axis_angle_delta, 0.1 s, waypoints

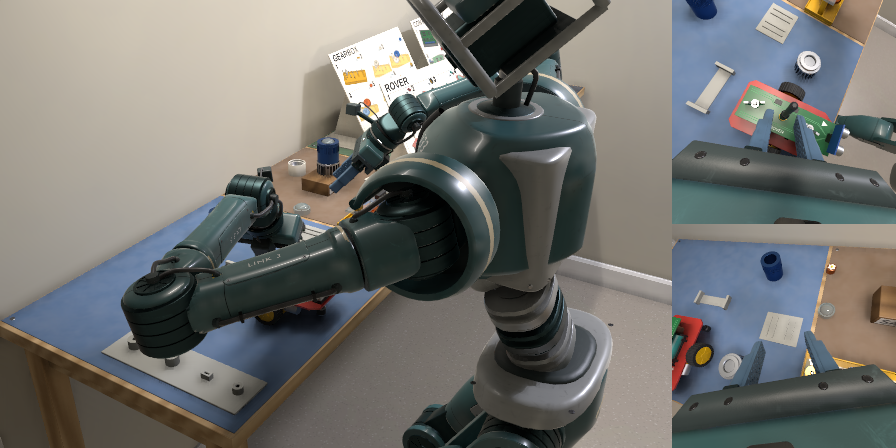R 453 -246 136, 61 28 -74, 43 -90 1, 56. L 393 46 120, 16 -56 -81, -96 -28 0, 30. Base. Camera -257 911 745, 47 -75 -47, -85 -52 0

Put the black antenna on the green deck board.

right position: 0.0 0.0 0.1; rotation: -0.62 0.76 0.21 0.3
left position: -1.1 3.0 3.1; rotation: 0.61 -0.40 -0.69 0.2; gripper: 6.4
base: 0.0 0.0 0.0
